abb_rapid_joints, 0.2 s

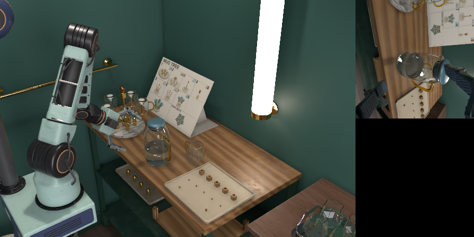R joints -26 32 28 134 -112 50 50, 446 266 983, 73 0 -69, 68 18 71, 136. Torso joints 425. Base. Camera -236 -1011 1894, 51 70 -51, 80 -59 -2
MoveAbsJ [-25.9,32.2,28.3,133.7,-111.7,50.5,49.7], vmax, fine, tool0;
g_MoveTo 136.0;
Set_torso [425.1];
Set_base [0.0,0.0,0.0];

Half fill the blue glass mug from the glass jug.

MoveAbsJ [-30.9,37.5,24.2,135.6,-119.8,59.3,42.7], vmax, fine, tool0;
Set_base [0.2,0.2,0.0];
